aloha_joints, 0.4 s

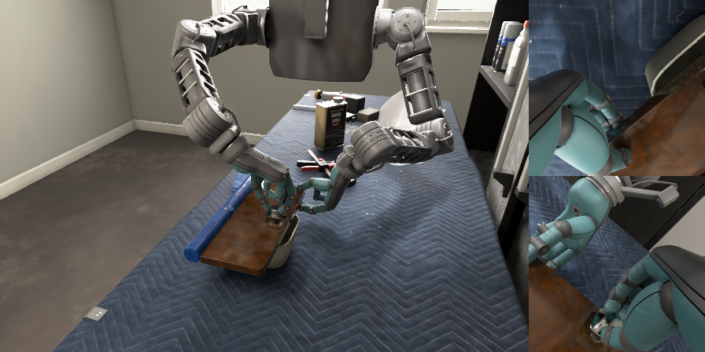R joints 89 7 -114 47 -27 57 97, 620 44 119, -1 13 -99, -15 98 13, 14, tips 16 32 125, 24 61 125, 6 62 126, -10 43 56. L joints 25 22 -25 96 65 -94 116, 498 63 79, -13 -95 -29, -4 -29 96, 15, tips 15 -36 123, 24 -66 125, 7 -65 126, -10 -41 59. Torso joints 286. Camera 1249 249 530, -84 -30 -46, -34 94 -1
[0.430, 0.393, -0.436, 1.682, 1.135, -1.647, 2.029, 0.15, 0.015, -0.036, 0.123, 0.024, -0.066, 0.125, 0.007, -0.065, 0.126, -0.010, -0.041, 0.059, 1.561, 0.131, -1.985, 0.824, -0.475, 0.995, 1.700, 0.15, 0.016, 0.032, 0.125, 0.024, 0.061, 0.125, 0.006, 0.062, 0.126, -0.010, 0.043, 0.056, 0.286]

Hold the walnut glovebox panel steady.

[0.430, 0.393, -0.436, 1.685, 1.136, -1.648, 2.031, 0.00, 0.016, -0.049, 0.118, 0.023, -0.057, 0.123, 0.006, -0.057, 0.122, -0.010, -0.042, 0.056, 1.548, 0.127, -1.987, 0.817, -0.478, 0.991, 1.692, 0.00, 0.017, 0.049, 0.119, 0.022, 0.051, 0.122, 0.006, 0.053, 0.122, -0.010, 0.043, 0.056, 0.285]
